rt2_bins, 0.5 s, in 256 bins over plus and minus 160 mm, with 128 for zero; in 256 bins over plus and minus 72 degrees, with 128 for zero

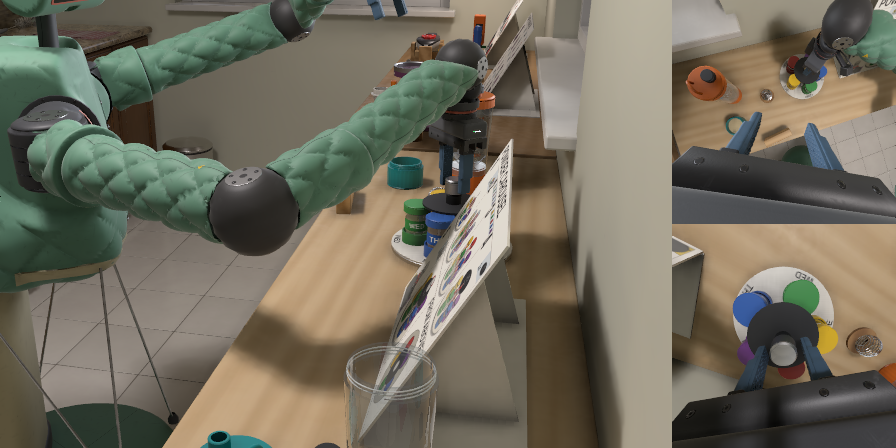R 779 -394 129, 1 0 -100, -26 97 0, 46. L 712 -170 404, 25 -33 -91, -80 -61 0, 61. Camera 306 -1674 575, 18 91 -36, 98 -20 0

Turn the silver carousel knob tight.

0 128 128 128 128 128 127 254 128 128 128 128 128 128 114
